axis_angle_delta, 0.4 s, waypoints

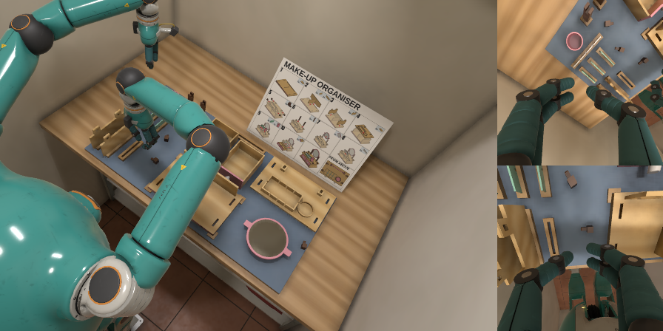R 436 74 127, -1 -7 -100, 1 -100 7, 18, tips 0 -18 146, 12 17 147, -12 17 147. L 620 201 245, 0 1 -100, -78 -63 0, 16, tips 0 17 145, 12 -16 146, -12 -16 146. Base. Camera 21 -417 1020, 52 17 -84, 55 -81 17

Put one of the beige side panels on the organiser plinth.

right position: -0.3 10.2 -1.1; rotation: 0.87 -0.49 -0.01 0.9; gripper: 1.8; thumb: 0.0 0.1 0.0; index: 0.0 0.0 0.0; middle: 0.0 0.0 0.0
left position: 0.0 0.0 0.0; gripper: 1.6; thumb: 0.0 -0.1 0.0; index: 0.0 0.0 0.0; middle: 0.0 0.0 0.0
